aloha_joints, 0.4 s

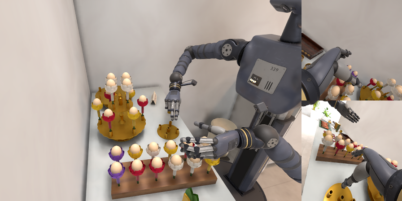R joints 4 74 -31 125 93 -20 -26, 410 -185 159, 16 42 -90, 63 66 42, 96, tips 15 -12 123, 24 105 124, 6 106 125, -10 40 67, -22 39 60. L joints 8 17 -16 129 10 -45 91, 547 88 326, 54 -83 -16, -84 -53 -10, 96, tips 15 12 123, 21 -106 124, 4 -106 125, -13 -107 122, -28 -104 102. Torso joints 718. Base. Camera 840 390 691, -37 -76 -53, -91 42 3
[0.140, 0.289, -0.275, 2.253, 0.166, -0.777, 1.585, 1.00, 0.015, 0.012, 0.123, 0.021, -0.106, 0.124, 0.004, -0.106, 0.125, -0.013, -0.107, 0.122, -0.028, -0.104, 0.102, 0.062, 1.283, -0.533, 2.188, 1.628, -0.355, -0.459, 1.00, 0.015, -0.012, 0.123, 0.024, 0.105, 0.124, 0.006, 0.106, 0.125, -0.010, 0.040, 0.067, -0.022, 0.039, 0.060, 0.718, 0.000, 0.000, 0.000]

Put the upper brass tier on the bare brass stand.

[0.140, 0.289, -0.275, 2.254, 0.166, -0.779, 1.585, 1.00, 0.015, 0.012, 0.123, 0.021, -0.106, 0.124, 0.004, -0.106, 0.125, -0.013, -0.107, 0.122, -0.028, -0.104, 0.102, -0.014, 1.104, -0.269, 2.153, 1.572, -0.764, -0.804, 1.00, 0.015, -0.012, 0.123, 0.024, 0.105, 0.124, 0.005, 0.106, 0.125, -0.010, 0.040, 0.066, -0.021, 0.039, 0.060, 0.717, 0.000, 0.000, 0.000]
